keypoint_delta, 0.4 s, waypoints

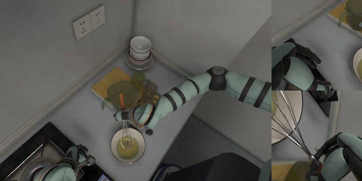R 5 693 304, 1 83 56, -99 11 -13, 4, tips 15 26 90, 15 48 92, 5 38 53. L -112 632 108, 49 87 7, 62 -29 -73, 40, tips 12 -13 105, 18 -66 105, 3 -65 105. Camera 796, 8 85 53, 100 -9 0

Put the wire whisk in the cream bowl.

R494511482508491510517492513t501506498i501494497m500500500 L500500500502499497497501503t500500500i500500500m500501500
